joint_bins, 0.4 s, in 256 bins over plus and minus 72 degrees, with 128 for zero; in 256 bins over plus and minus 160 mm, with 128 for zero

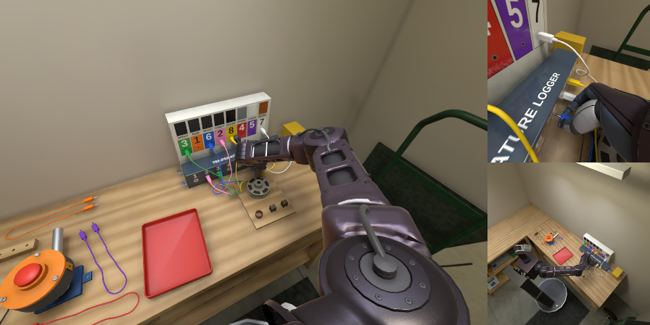R joints 68 52 -102 72 44 -65 159, 551 -404 41, 48 2 -88, -25 -96 -16, 2, tips 13 28 105, 13 48 105, 6 38 53, -9 36 47, -19 35 43. Torso joints 762. Base. Head -37 46. Camera 115 -24 638, 56 -43 -71, -60 -80 1

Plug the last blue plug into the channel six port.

128 126 129 124 129 129 126 0 129 131 127 129 126 127 128 128 128 128 128 128 128 128 128 128 128 128 128 128 128
